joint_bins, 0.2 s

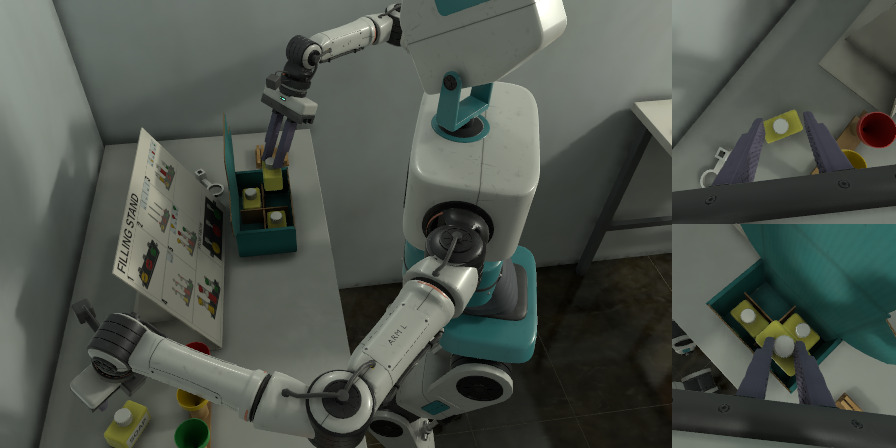R joints 94 56 -85 112 -84 70 -2, 479 -151 160, 23 37 -90, 86 -52 0, 27. L joints 87 70 -78 77 -86 76 -18, 567 471 146, 37 -17 -92, -40 -92 1, 52. Torso joints 320. Base. Camera 101 872 1041, 15 -68 -71, -98 -22 0

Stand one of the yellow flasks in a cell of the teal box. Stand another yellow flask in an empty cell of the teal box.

128 128 128 128 128 128 128 43 121 127 127 120 129 121 120 104 128 128 128 128
